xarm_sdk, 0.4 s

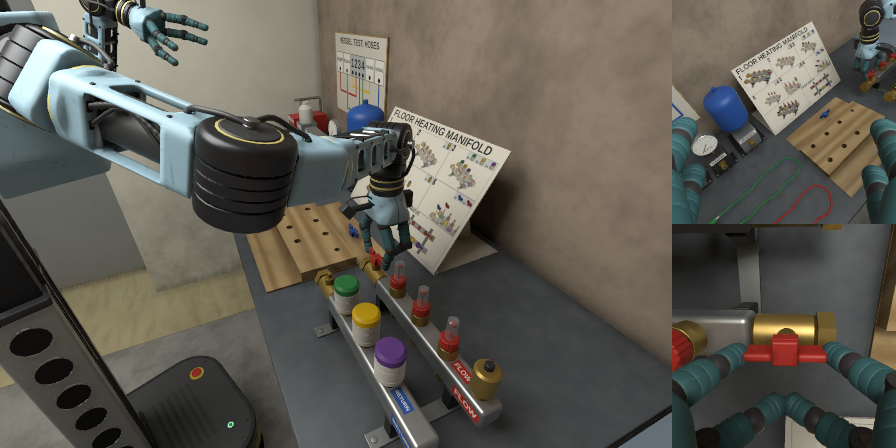R 451 -436 99, -3 -5 -100, 33 94 -6, 47, tips 18 -31 131, 19 33 131, -19 6 125, -19 -6 125. L 397 155 449, 54 -72 -44, -84 -49 -24, 112, tips 19 66 131, 19 -66 131, -19 -66 131, -19 66 131. Base. Camera 24 -773 514, 56 63 -54, 73 -68 -4
right.set_servo_cartesian([451.1, -435.8, 99.4, -176.5, -0.5, 160.4])
right.set_gripper_position(361)
right.move_thumb(18.3, -31.1, 130.7)
right.move_index(18.6, 32.6, 130.9)
right.move_middle(-18.6, 6.4, 124.7)
right.move_ring(-18.6, -5.9, 124.6)
left.set_servo_cartesian([397.5, 155.2, 448.8, -151.4, -60.3, -85.0])
left.set_gripper_position(850)
left.move_thumb(18.6, 66.1, 131.0)
left.move_index(18.6, -66.2, 131.0)
left.move_middle(-18.6, -66.2, 131.0)
left.move_ring(-18.6, 66.1, 131.0)
base.move(0.0, 0.0, 0.0)

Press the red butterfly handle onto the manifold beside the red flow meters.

right.set_servo_cartesian([451.3, -435.4, 103.0, -176.3, -0.4, 160.4])
right.set_gripper_position(251)
right.move_thumb(18.3, -14.2, 126.7)
right.move_index(18.6, 6.6, 124.0)
right.move_middle(-18.6, 2.4, 122.7)
right.move_ring(-18.6, -1.9, 122.6)
left.set_servo_cartesian([398.4, 154.5, 448.8, -151.4, -60.3, -85.0])
